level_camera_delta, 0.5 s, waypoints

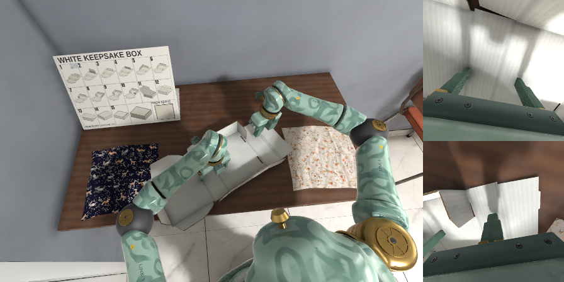R 169 737 457, -18 98 -10, 84 20 51, 0. L -10 749 300, -1 100 2, 85 0 53, 96. Base. Camera 764, -2 87 50, 100 2 0

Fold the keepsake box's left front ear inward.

R543500473499500500500 L499514499499500501501 B500500500
